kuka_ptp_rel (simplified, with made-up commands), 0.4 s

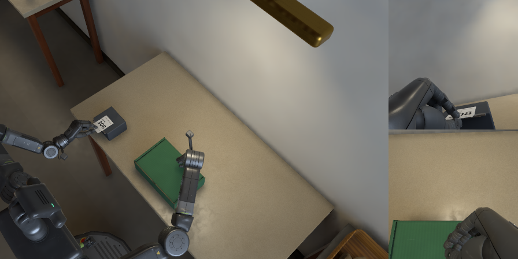R joints 87 14 -62 58 77 -87 73, 611 -14 159, -36 58 -73, 79 -23 -57, 0, tips 15 41 124, 22 51 125, 4 50 125, -12 51 121, -28 85 109. L joints 54 94 -99 123 -70 -58 167, 426 396 81, 83 -23 -51, -56 -31 -77, 0, tips 15 -42 124, 16 -54 125, 6 -44 68, -10 -40 60, -21 -39 55. Torso joints 246. Base. Camera 169 -503 1568, 36 35 -86, 75 -65 6

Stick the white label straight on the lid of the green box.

R: PTP_REL {A1 -0.04, A2 0.19, A3 0.04, A4 0.39, A5 0.01, A6 -0.04, A7 0.18}
L: PTP_REL {A1 0.28, A2 4.47, A3 1.08, A4 4.60, A5 0.61, A6 1.32, A7 -0.83}
L: SET_thumb({thumb_x -0.1, thumb_y 1.3, thumb_z 0.7})
L: SET_middle({middle_x 0.1, middle_y -0.1, middle_z -3.2})
L: SET_ring({ring_x 0.1, ring_y -0.5, ring_z -1.3})
L: SET_little({little_x -0.8, little_y -1.2, little_z -3.0})
